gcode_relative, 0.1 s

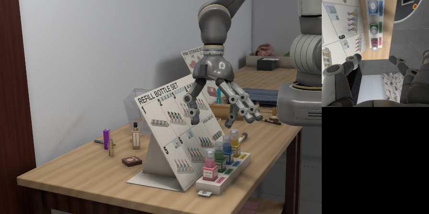R 338 248 204, 1 16 -99, -96 28 4, 79, tips 0 -52 176, 30 124 157, 0 50 178, -30 124 158. Base. Camera 127 1476 543, 27 -93 -24, -96 -27 -3

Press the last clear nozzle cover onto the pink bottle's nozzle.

G91 G1 X-1.4 Y-7.9 Z10.3 A-2.5 B0.0 C0.0 S80.4
